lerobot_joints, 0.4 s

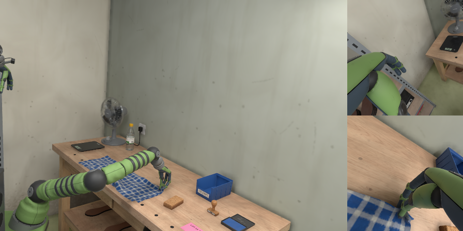R joints -37 -52 -68 85 -76 65 19, 119 -893 21, -3 6 -100, 43 -90 -7, 0, tips 14 34 146, 23 46 144, 7 48 144. L joints -89 28 -60 34 -12 109 24, 360 20 508, 0 0 -100, -100 0 0, 118, tips 15 27 141, 23 -110 144, 6 -110 144. Torso joints 216. Camera -1447 -579 816, 95 -21 -21, -19 -98 10
{"right_j1.pos": -36.9, "right_j2.pos": -51.5, "right_j3.pos": -68.1, "right_j4.pos": 84.7, "right_j5.pos": -76.0, "right_j6.pos": 64.6, "right_j7.pos": 19.5, "right_grip.pos": 0, "right_thumb_x.pos": 14.3, "right_thumb_y.pos": 33.6, "right_thumb_z.pos": 145.9, "right_index_x.pos": 23.0, "right_index_y.pos": 46.2, "right_index_z.pos": 144.4, "right_middle_x.pos": 6.7, "right_middle_y.pos": 47.8, "right_middle_z.pos": 144.3, "left_j1.pos": -89.3, "left_j2.pos": 27.6, "left_j3.pos": -60.4, "left_j4.pos": 34.2, "left_j5.pos": -12.3, "left_j6.pos": 109.1, "left_j7.pos": 23.6, "left_grip.pos": 100, "left_thumb_x.pos": 15.1, "left_thumb_y.pos": 27.5, "left_thumb_z.pos": 140.9, "left_index_x.pos": 23.1, "left_index_y.pos": -110.2, "left_index_z.pos": 143.8, "left_middle_x.pos": 6.1, "left_middle_y.pos": -110.3, "left_middle_z.pos": 143.7, "t1.pos": 215.9}

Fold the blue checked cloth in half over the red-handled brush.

{"right_j1.pos": -38.5, "right_j2.pos": -51.4, "right_j3.pos": -69.1, "right_j4.pos": 82.8, "right_j5.pos": -76.0, "right_j6.pos": 64.7, "right_j7.pos": 18.9, "right_grip.pos": 26, "right_thumb_x.pos": 15.4, "right_thumb_y.pos": 16.3, "right_thumb_z.pos": 146.5, "right_index_x.pos": 23.6, "right_index_y.pos": 65.7, "right_index_z.pos": 143.3, "right_middle_x.pos": 6.0, "right_middle_y.pos": 65.1, "right_middle_z.pos": 143.2, "left_j1.pos": -89.3, "left_j2.pos": 27.6, "left_j3.pos": -60.4, "left_j4.pos": 34.1, "left_j5.pos": -12.3, "left_j6.pos": 109.1, "left_j7.pos": 23.6, "left_grip.pos": 100, "left_thumb_x.pos": 15.1, "left_thumb_y.pos": 27.5, "left_thumb_z.pos": 140.9, "left_index_x.pos": 23.1, "left_index_y.pos": -110.2, "left_index_z.pos": 143.8, "left_middle_x.pos": 6.1, "left_middle_y.pos": -110.3, "left_middle_z.pos": 143.7, "t1.pos": 215.8}
